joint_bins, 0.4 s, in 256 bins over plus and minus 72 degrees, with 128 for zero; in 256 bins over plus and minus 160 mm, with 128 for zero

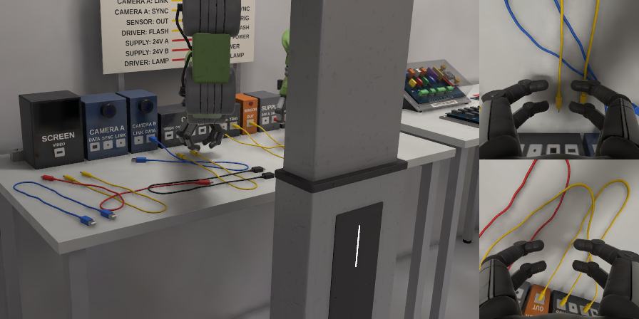R joints 23 -24 81 56 59 -146 -80, 439 -351 74, 0 1 -100, -42 91 0, 40, tips 18 -28 131, 18 28 130, -18 28 131, -18 -28 131. L joints -31 4 52 50 130 135 69, 488 -49 31, 0 0 -100, 4 100 0, 30, tips 19 23 131, 18 -23 131, -18 -23 131, -18 23 130. Torso joints 727. Base. Camera -963 904 551, 76 -57 -30, -60 -80 2

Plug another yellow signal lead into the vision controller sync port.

128 128 128 128 128 128 128 83 128 128 128 128 128 128 128 128 128 128 128 128 128 129 121 129 133 121 133 37 128 125 128 128 133 128 128 133 128 128 123 128 128 128 128 128
